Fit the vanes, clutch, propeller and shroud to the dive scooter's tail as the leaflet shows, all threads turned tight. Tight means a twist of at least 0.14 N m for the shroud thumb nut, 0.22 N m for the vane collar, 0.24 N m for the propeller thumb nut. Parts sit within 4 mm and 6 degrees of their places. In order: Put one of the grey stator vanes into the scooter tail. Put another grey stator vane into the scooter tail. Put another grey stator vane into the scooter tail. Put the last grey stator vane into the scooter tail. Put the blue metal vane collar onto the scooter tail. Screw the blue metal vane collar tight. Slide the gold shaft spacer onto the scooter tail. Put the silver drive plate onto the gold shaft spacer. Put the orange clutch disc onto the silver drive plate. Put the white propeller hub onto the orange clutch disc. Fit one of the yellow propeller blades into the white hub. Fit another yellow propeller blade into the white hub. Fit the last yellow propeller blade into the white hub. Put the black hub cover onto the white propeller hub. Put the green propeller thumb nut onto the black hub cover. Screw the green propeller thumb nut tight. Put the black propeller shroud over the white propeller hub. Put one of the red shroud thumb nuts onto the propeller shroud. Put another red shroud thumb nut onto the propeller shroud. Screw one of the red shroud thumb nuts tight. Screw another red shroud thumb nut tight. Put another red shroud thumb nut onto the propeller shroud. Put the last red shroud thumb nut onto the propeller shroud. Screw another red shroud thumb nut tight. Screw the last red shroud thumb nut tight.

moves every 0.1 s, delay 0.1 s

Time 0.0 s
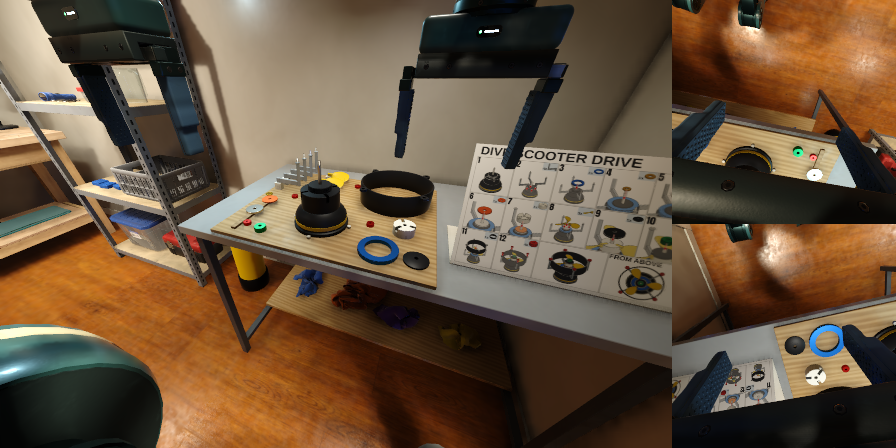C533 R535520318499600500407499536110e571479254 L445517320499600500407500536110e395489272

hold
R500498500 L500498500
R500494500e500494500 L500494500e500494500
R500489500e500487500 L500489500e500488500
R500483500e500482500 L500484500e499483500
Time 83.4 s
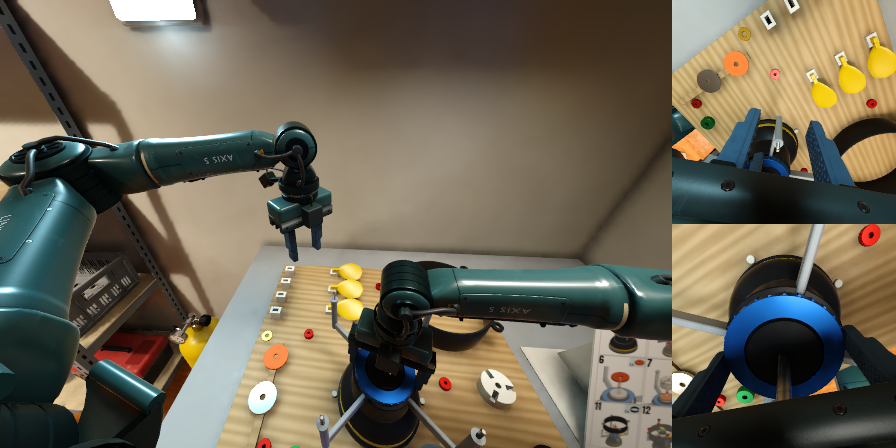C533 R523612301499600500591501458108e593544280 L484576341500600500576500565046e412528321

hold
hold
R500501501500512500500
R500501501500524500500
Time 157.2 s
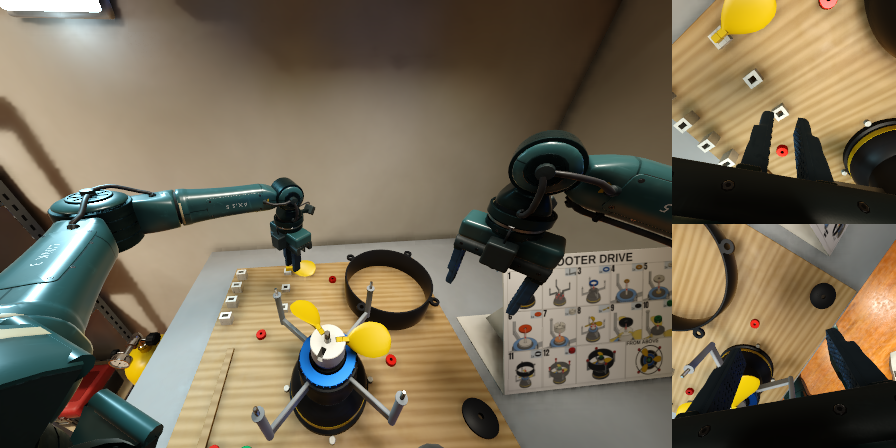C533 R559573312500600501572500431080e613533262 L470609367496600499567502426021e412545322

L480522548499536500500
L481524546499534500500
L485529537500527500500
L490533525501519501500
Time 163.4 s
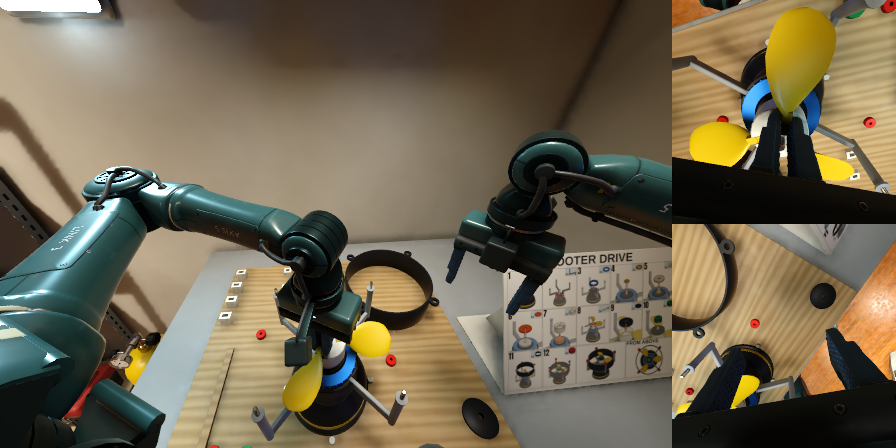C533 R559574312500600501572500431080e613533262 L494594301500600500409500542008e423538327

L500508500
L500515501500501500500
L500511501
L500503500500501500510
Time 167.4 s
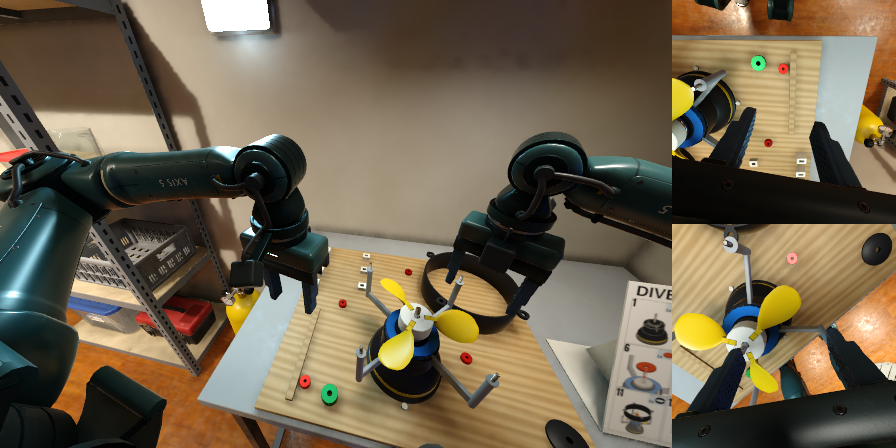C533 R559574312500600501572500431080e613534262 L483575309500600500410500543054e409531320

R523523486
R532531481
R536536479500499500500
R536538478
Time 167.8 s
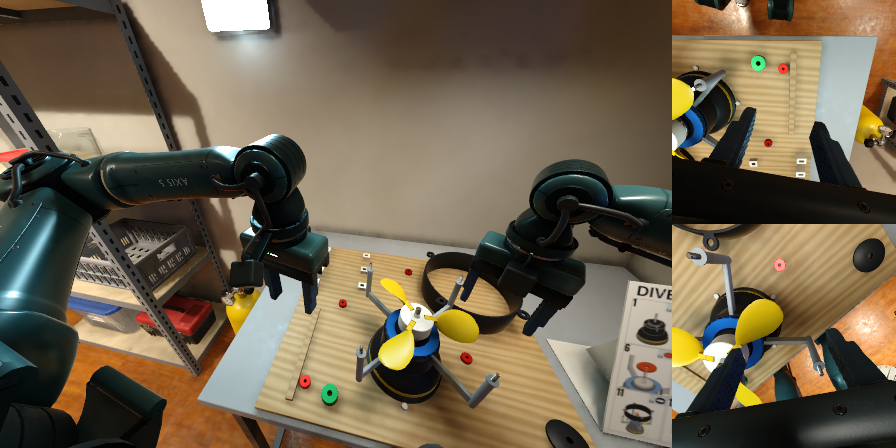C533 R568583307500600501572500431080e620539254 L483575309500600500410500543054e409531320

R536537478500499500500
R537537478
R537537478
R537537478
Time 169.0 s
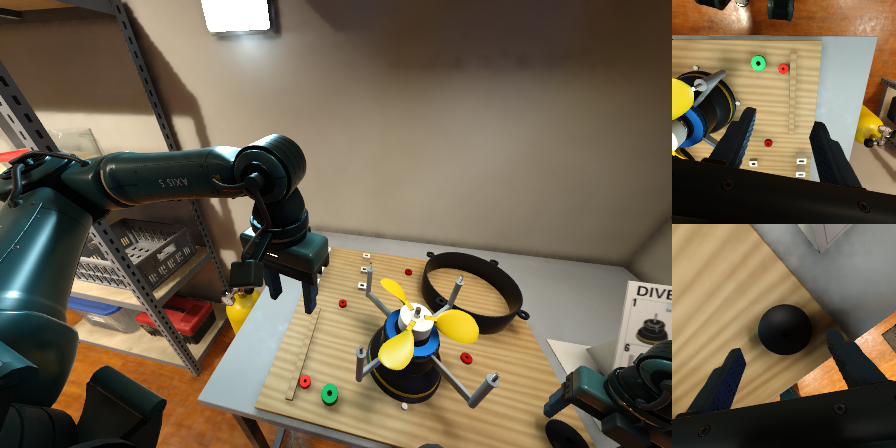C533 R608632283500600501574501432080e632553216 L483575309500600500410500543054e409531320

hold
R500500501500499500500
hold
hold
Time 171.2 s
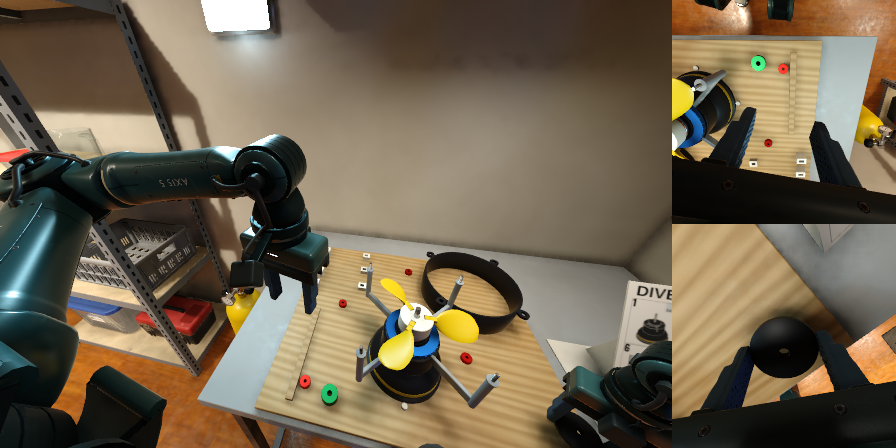C533 R607628284500600501574501433063e632553216 L483575309500600500410500543054e409531320

R473450514499497500500e500487520
R465456519500496500500e497487532
R459463521500495500500
R454471524499495500500
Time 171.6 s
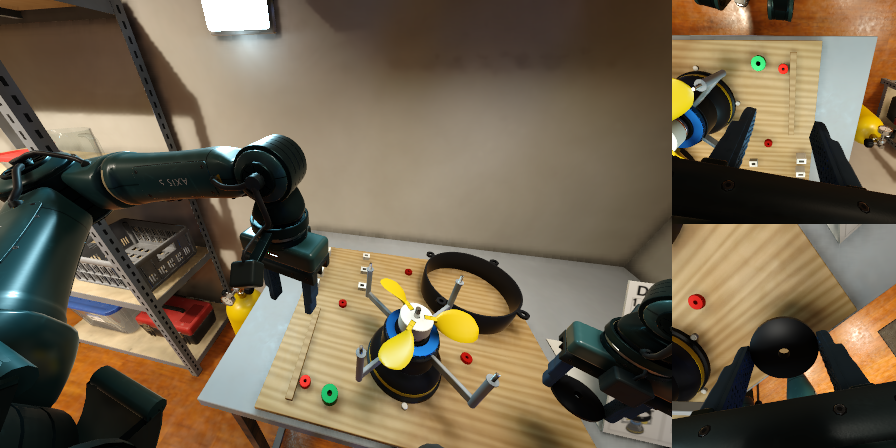C533 R595606290500600501577500436063e632547224 L483575309500600500410500543054e409531320

R452478526499495500500
R450482527500494500500
R449485527501494501500
R449486527501494501500
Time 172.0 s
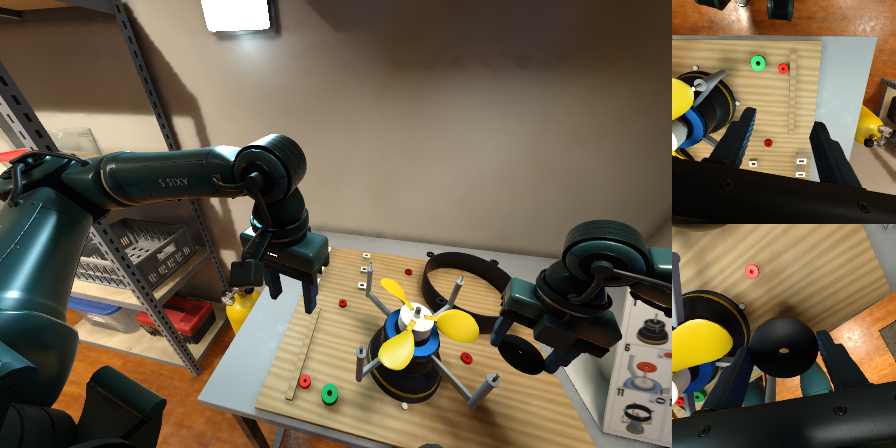C533 R574595301501600500582499443063e625544246 L483575309500600500410500543054e409531320

R449487527500494500500e466490546
R448487528500495500500
R450489526500495500500
R464498519501496500500
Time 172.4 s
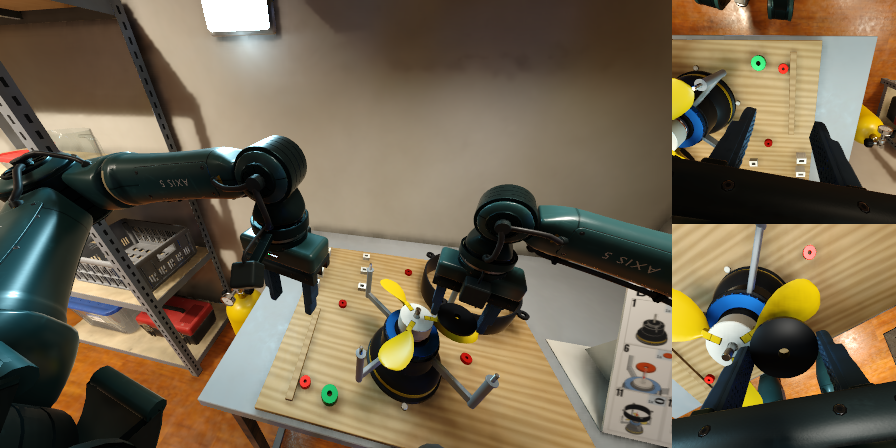C533 R552589313500600500587500450063e610541267 L483575309500600500410500543054e409531320

R479506511501497501500
R491506505
hold
hold
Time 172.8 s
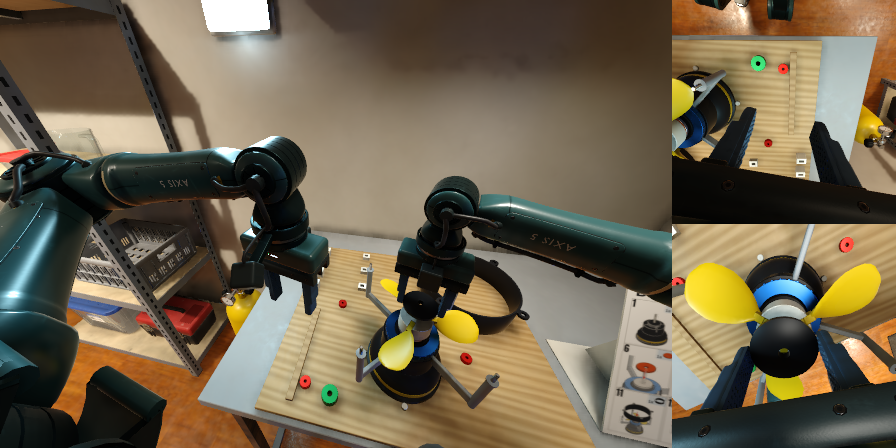C533 R540590319500600500589500454063e600541275 L483575309500600500410500543054e409531320

hold
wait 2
R501501500
hold
R501500500
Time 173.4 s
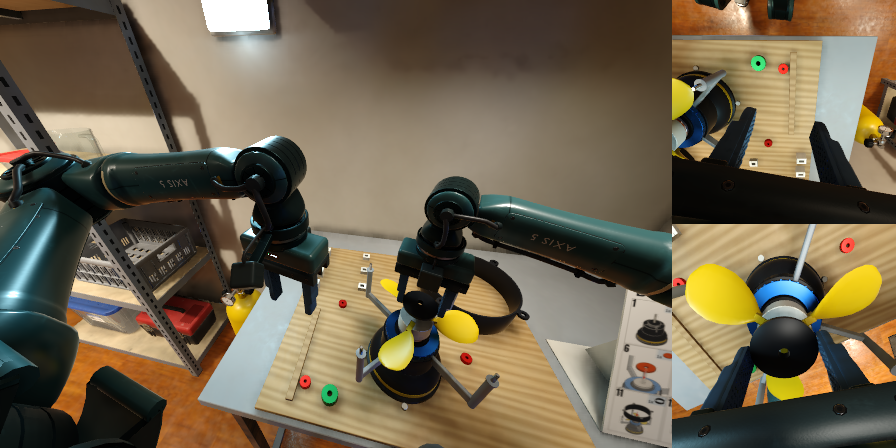C533 R541590319500600500589500454063e601542275 L483575309500600500410500543054e409531320

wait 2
R500503500
R500507500
R500512500
R500515500
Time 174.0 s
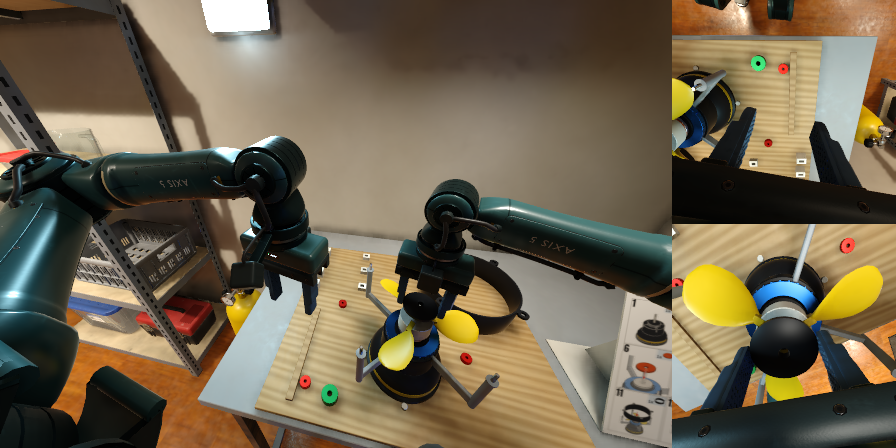C533 R541591319500600500589500454063e601542275 L483575309500600500410500543054e409531320

R500514500
R500511500
hold
R500502500500500500510
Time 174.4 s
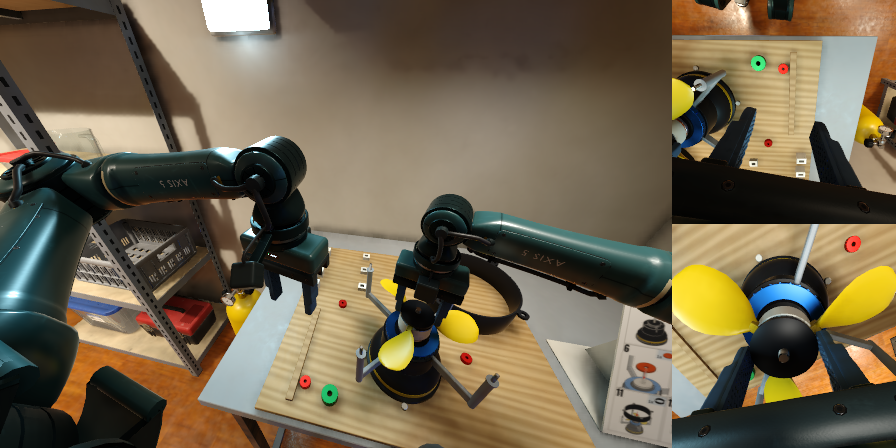C533 R541597319500600500589500454063e601545275 L483575309500600500410500543054e409531320

R500500500500500500509
hold
hold
hold
hold
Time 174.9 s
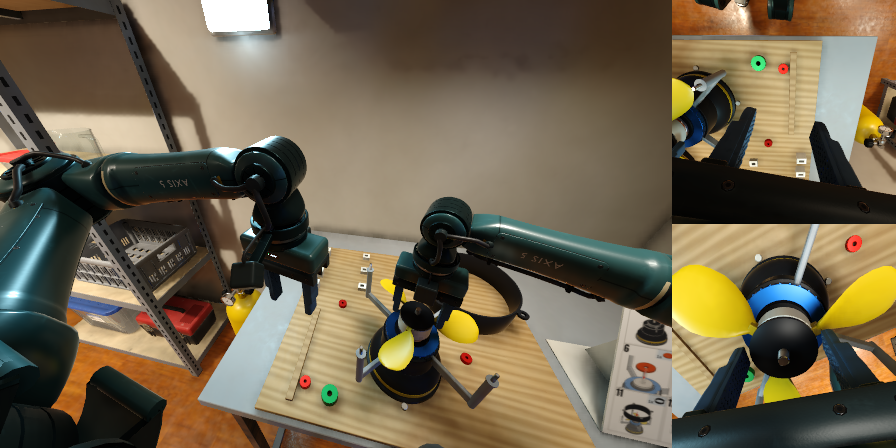C533 R541598319500600500589500454072e601546275 L483575309500600500410500543054e409531320

R502484500 L502517496500488500500
R505468500500500500493 L505535493500476500500
R518464500 L506547490500469500500
R532468499500500500486 L507553489500464500500
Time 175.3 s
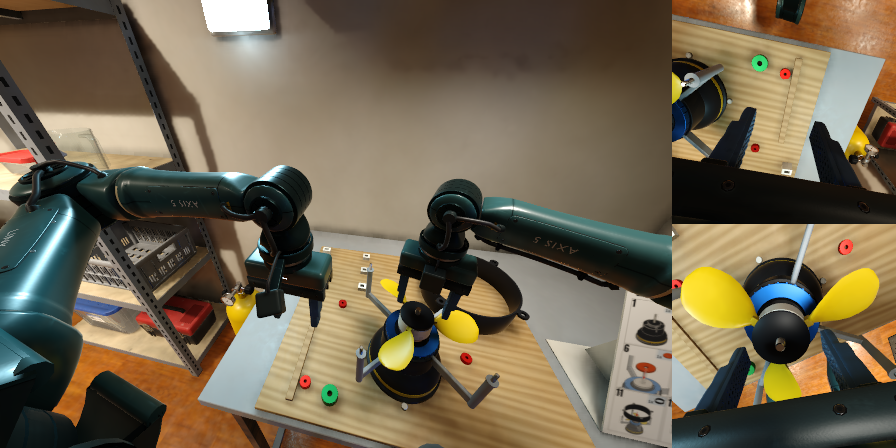C533 R543589319500600500589500455066e602542274 L484585307500600500402500520054e410534321

R544477498 L508556488500461500500
R551487498500500500491 L508556488500461499500
R553492498 L509555489500464499500e515529505
R553493498500500499491 L511553491500468500500e517528506
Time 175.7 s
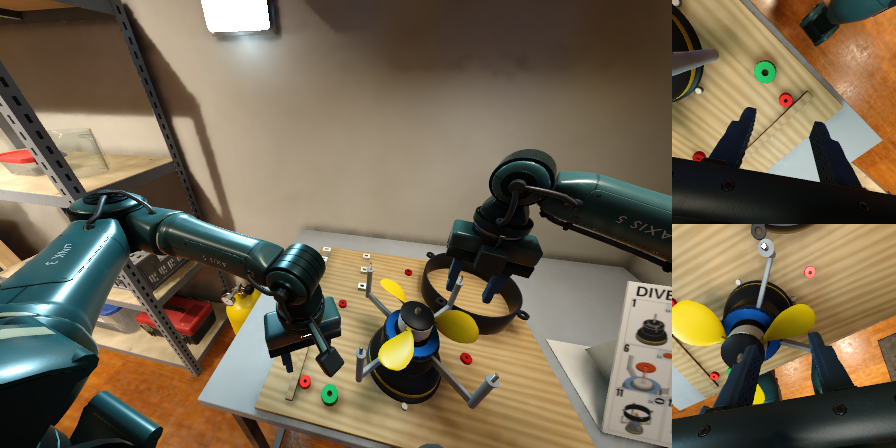C533 R563580318499600501589501454047e611538265 L487610302500600500407500463054e415546324

R553493499 L515549496501476500500
R553493499500500500491 L517542501501485500500
R553493498 L515530503500493499500
R552493498500500500494 L513521503500498499500
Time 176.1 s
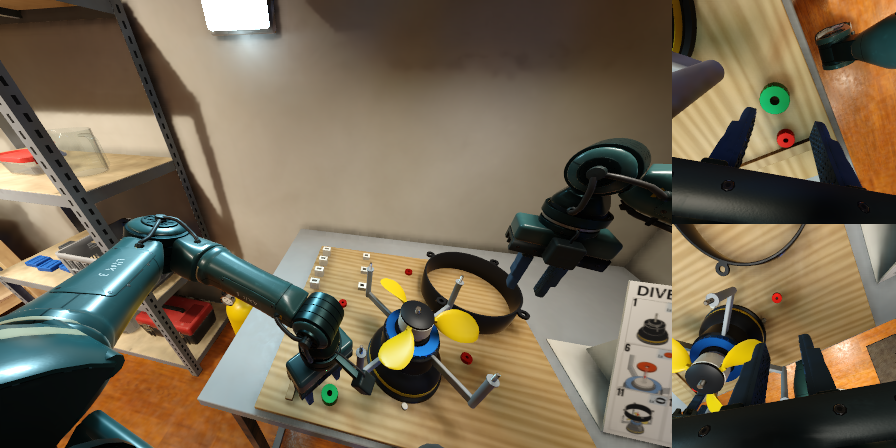C533 R586576317499600501589501455030e620537254 L494630300499600500423500436054e425558326

R543493498 L507511502
R533495499
R518497500
R506499500
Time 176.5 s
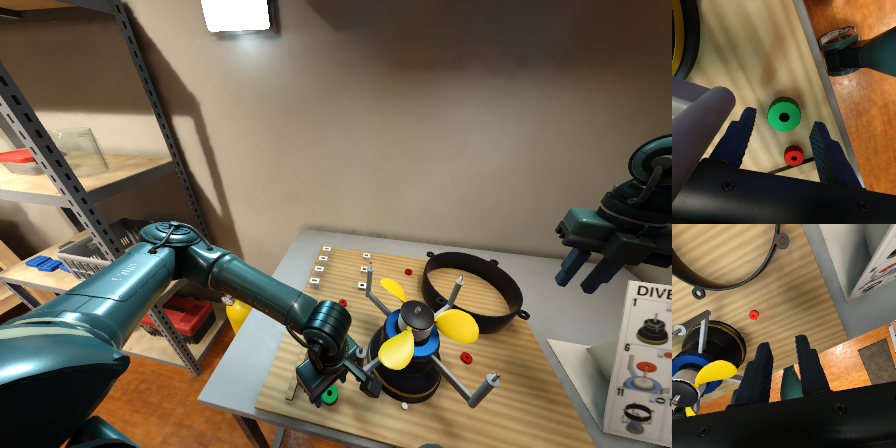C533 R603574316499600501589501455024e624537247 L497634301500600500423500436054e428562326

hold
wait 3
R499500500
R498500500
hold
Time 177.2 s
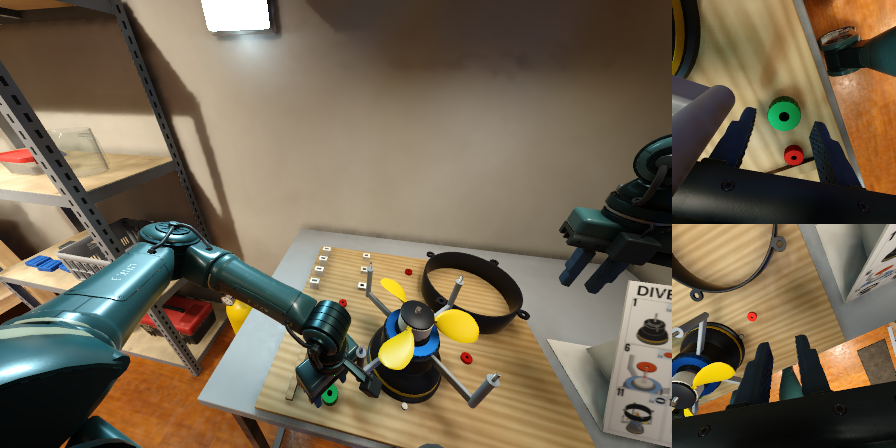C533 R604574316500600501589501455024e624537246 L497634301500600500423500436054e428561326

hold
hold
L500508500500500500491
L500515500
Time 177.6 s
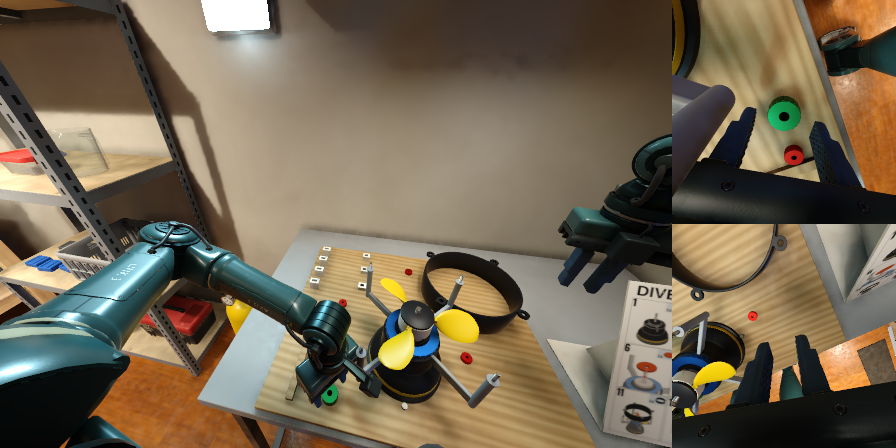C533 R604574316500600501589501455024e624537246 L497634301500600500423500436054e428562326

L500518500
L500516500
L500509500
L500503500
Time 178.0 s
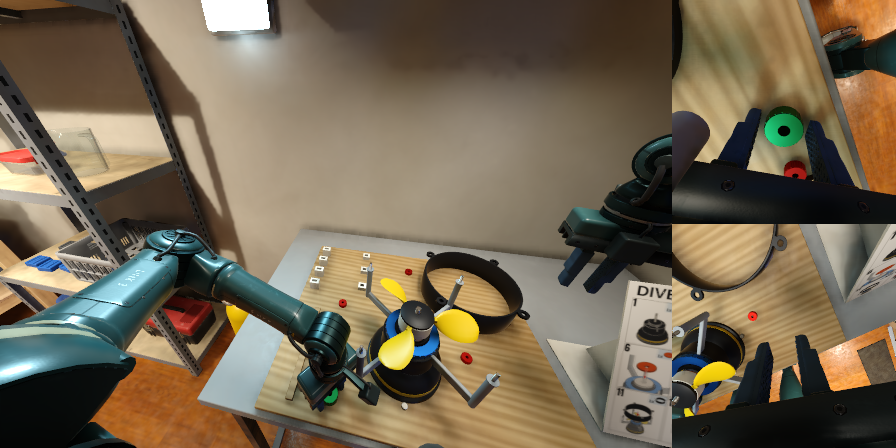C533 R604574316500600501589501455024e624537246 L497642301500600500423500436045e429565325

hold
L500500500500500500480
hold
hold
hold
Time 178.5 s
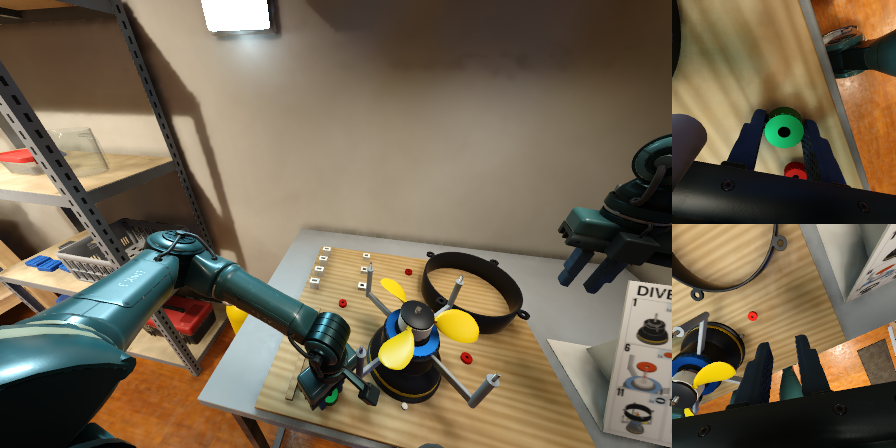C533 R604574316500600501589501455024e624537246 L497642301500600500423500436035e429565325

hold
hold
L500483500
L500464500
R500500500 L501451501500499500500
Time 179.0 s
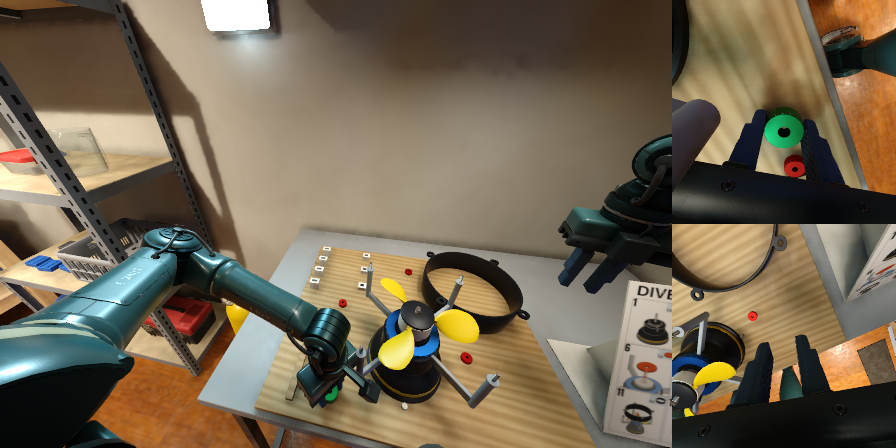C533 R604574316500600501589501455024e624537246 L497636301500600500423500436034e428564325

L503446503500496500500e500469506
L509447510500487501500
L516452518499477501500
L522462524499470500500
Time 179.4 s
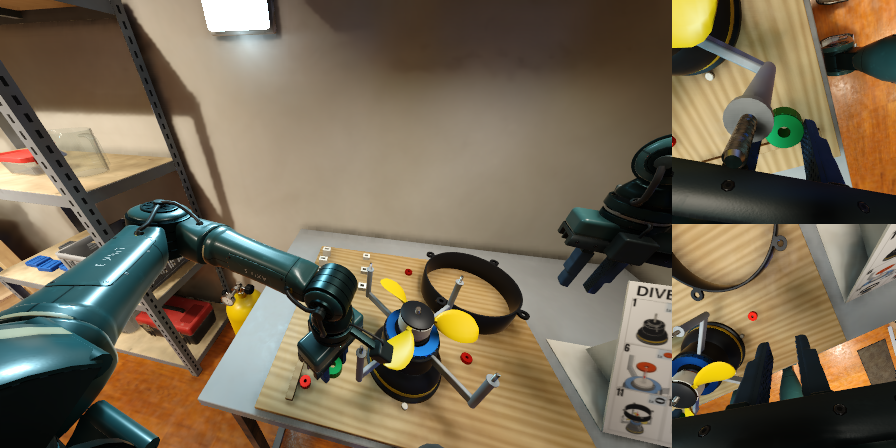C533 R604574317500600501589501455024e624537246 L500614304500600500433500426034e428552328

L525473526500466500500
L527479524500465500500
L529481522501465500500
L530482516501464500500
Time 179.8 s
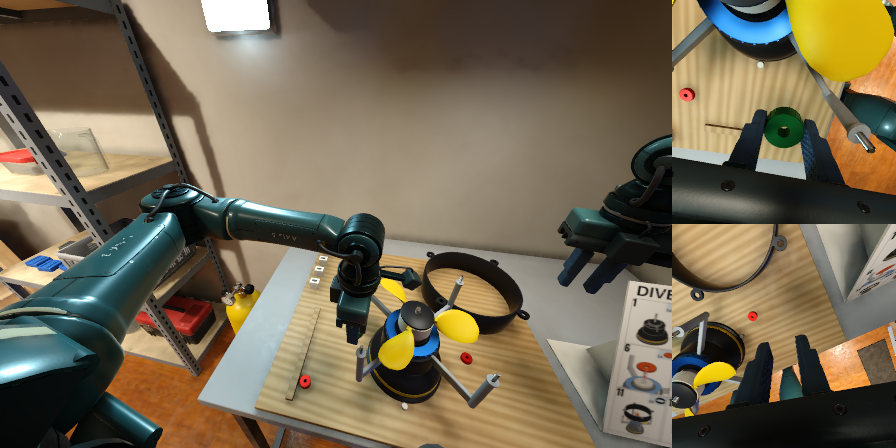C533 R604574316500600501589501455024e624537246 L511602315500600500479500402034e436547330

L532482511501464500500
L534482507500464500500
L536482503500464500500
L537482500501465499500
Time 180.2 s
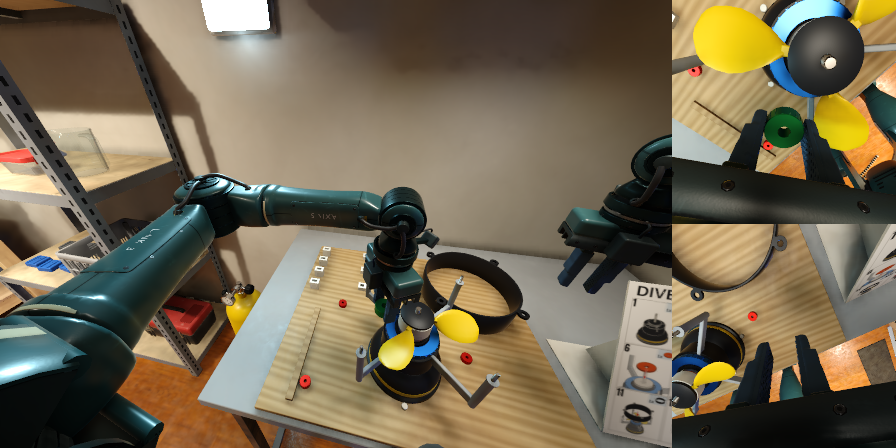C533 R604574316500600501589501455024e624537246 L525594319499600500534500406034e450543331

L536484498501466499500
L527494498500474500500
L517504499500484500500
L508505500500492499500
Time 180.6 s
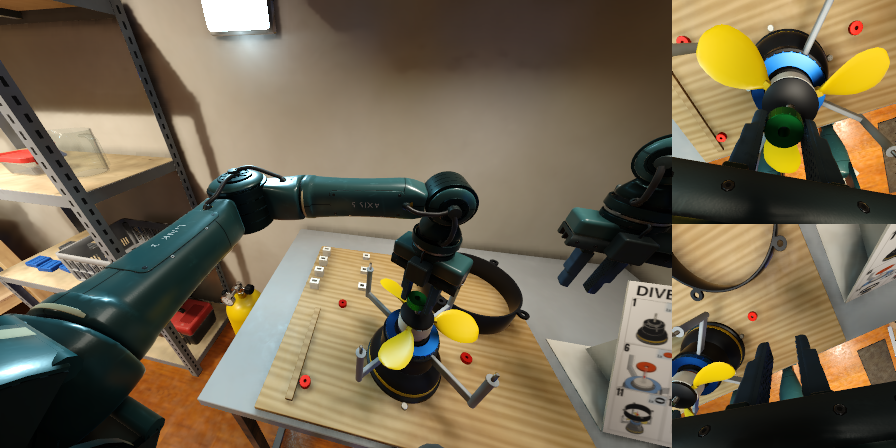C533 R604574316500600501589501455024e624537246 L539589319499600500571501429034e464540329

L502502500
hold
hold
L499502500
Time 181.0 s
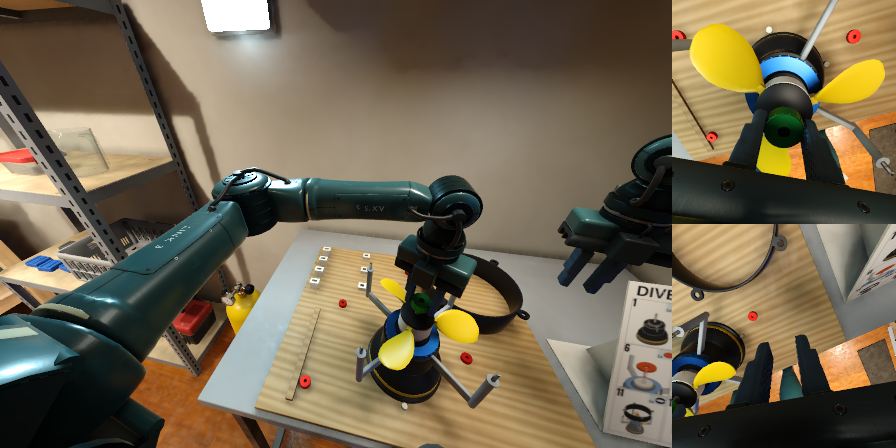C533 R604574316500600501589501455024e624537246 L540590319500600500574500433034e466540329

L499504500
L500504500
L500504500
L500505500
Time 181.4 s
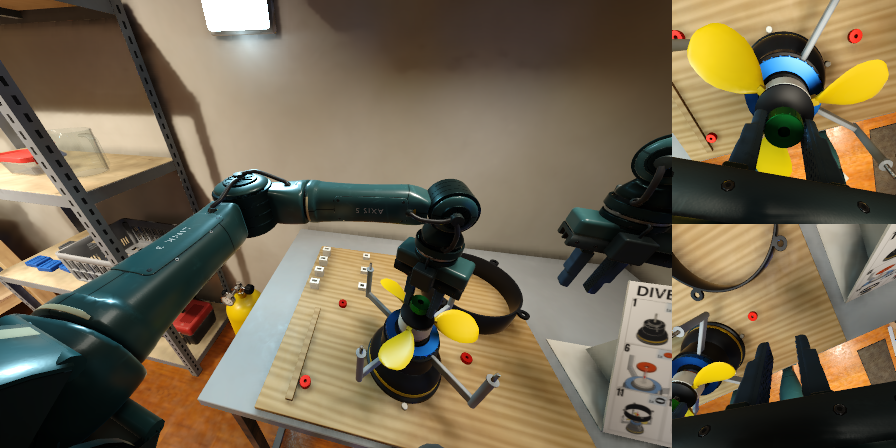C533 R604574316500600501589501455024e624537246 L540592319500600500574500432034e466541329

L500505500
L500505500
L500505500
hold
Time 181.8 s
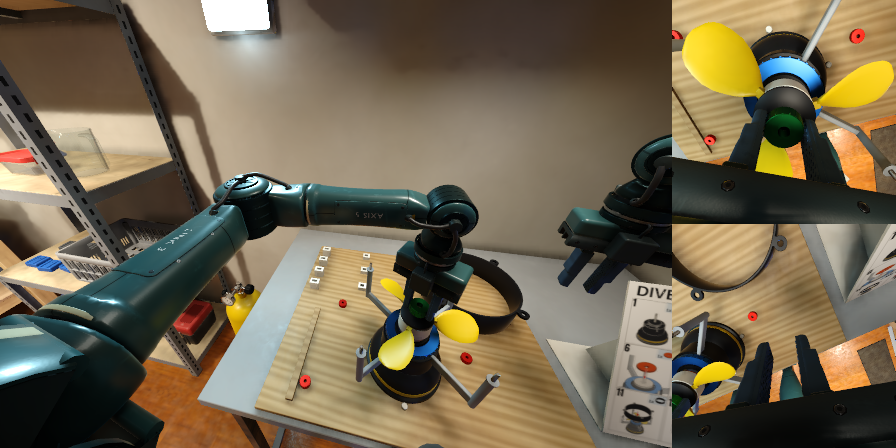C533 R604574316500600501589501455024e624537246 L540594319500600500574500432034e466542329

L500502500
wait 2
L500502500500524500500
L500502500500548500500
L500502500500556500500
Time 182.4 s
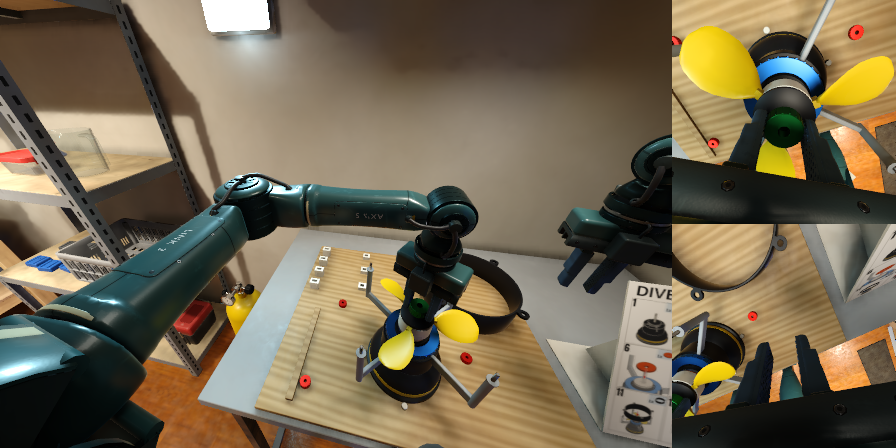C533 R604574316500600501589501455024e624537246 L540594319500600501563500423034e466542329

L500502500500557500500
L500501500500557500500
L500501500500558500500
L500501500500557500500
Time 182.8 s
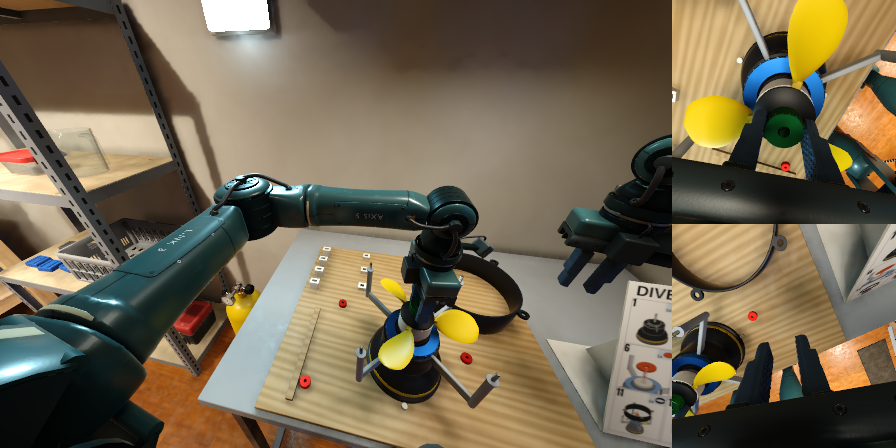C533 R604574316500600501589501455024e624537246 L540594319500600500483500401034e466543329

L500501500500557500500
L500501500500557500500
L500501500500557500500
L500501500500556500500
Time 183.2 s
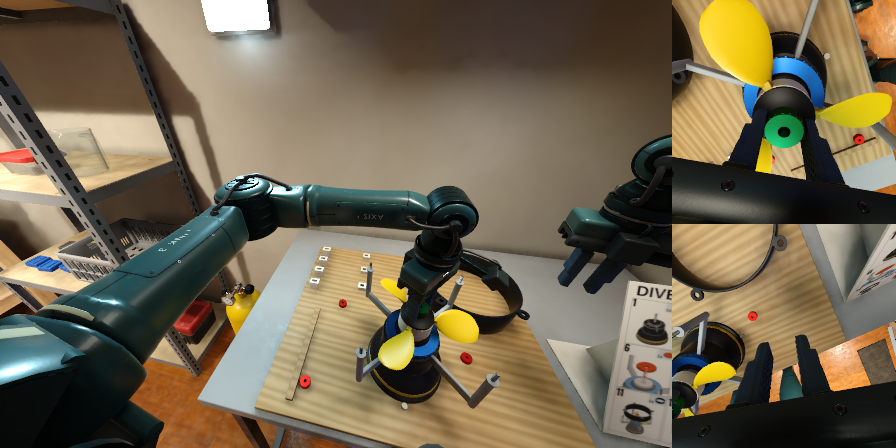C533 R604574316500600501589501455024e624537246 L540594319500600501414500450034e466543329

L500501500500556500500
L500501500500557500500
L500501500500557500500
L500501500500557500500
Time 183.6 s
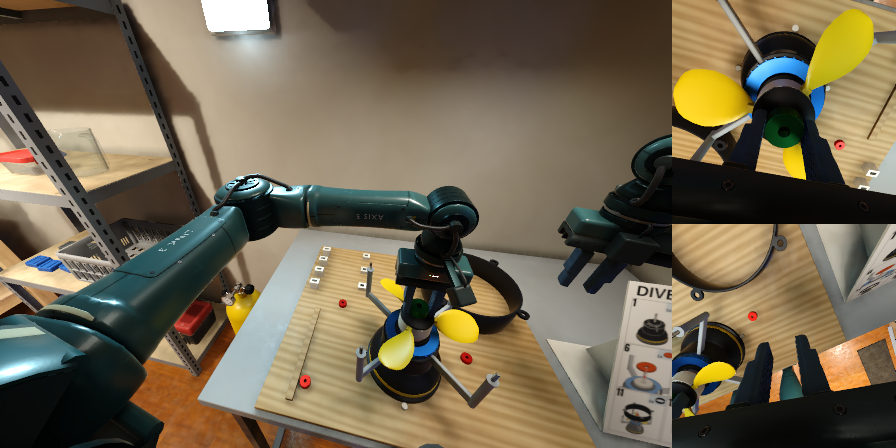C533 R604574316500600501589501455024e624537246 L540594319500600501406500533034e466543329

L500501500500557500500
L500501500500556500500
L500501500500553500500
L500501500500533500500
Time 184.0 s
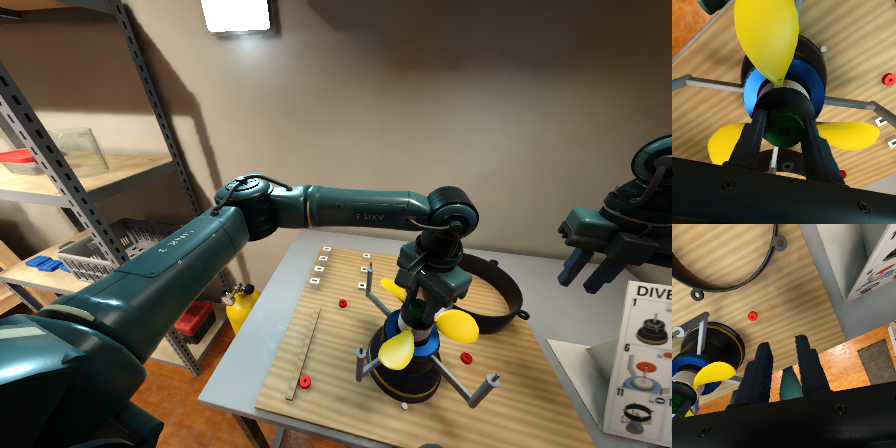C533 R604574316500600501589501455024e624537246 L540594319500600501464499593034e466543329

L500501500500511500500
hold
hold
L500501500500498500510
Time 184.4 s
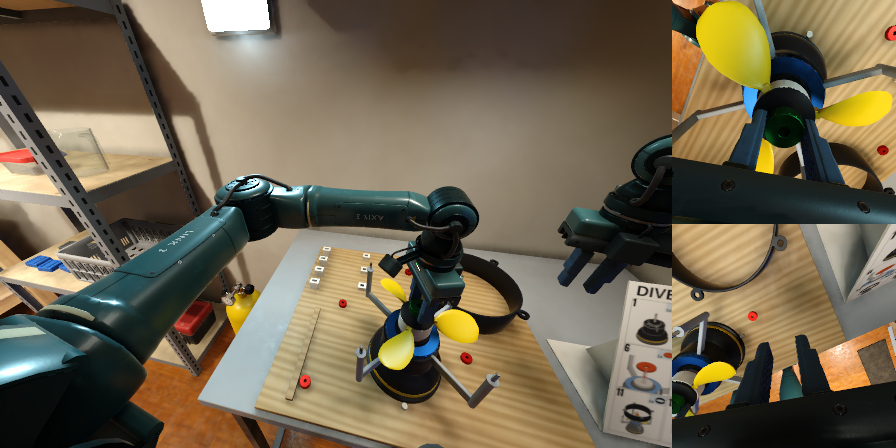C533 R604574316500600501589501455024e624537246 L540594319500600501492499600034e466543329

L500501500500493500500
L500501500500474500500
L500500500500455500500
L500499500500447500500
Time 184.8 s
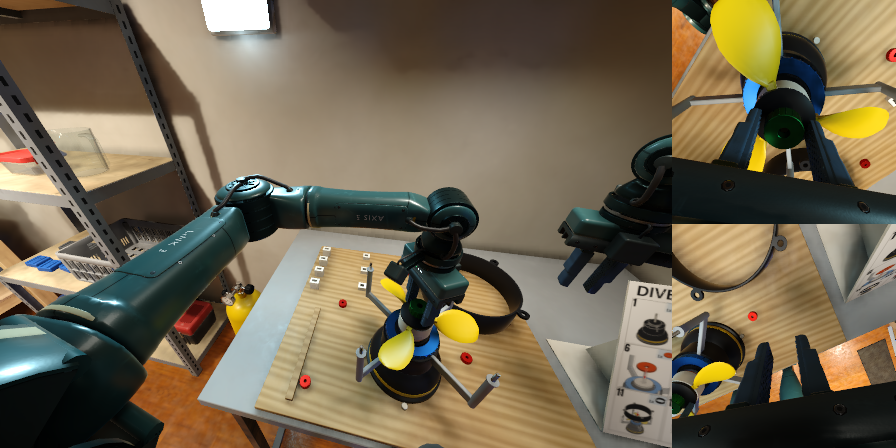C533 R604574316500600501589501455024e624537246 L540595319500600501465499594044e466543329

L500499500500446500500
L500500500500445500500e499497500
L500500500500445500500
L500500500500445500500
